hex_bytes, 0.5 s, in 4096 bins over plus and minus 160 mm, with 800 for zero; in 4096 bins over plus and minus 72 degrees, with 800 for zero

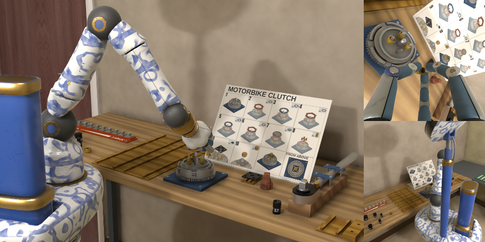R 84 558 1600, 41 62 67, 90 -37 -22, 12, tips 0 -15 146, 10 6 145, -14 8 147. Base. Camera 693, 0 28 96, 100 0 0

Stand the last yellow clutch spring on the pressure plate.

9705EB8B58408547A9FFF800800800800800800800800800800800800
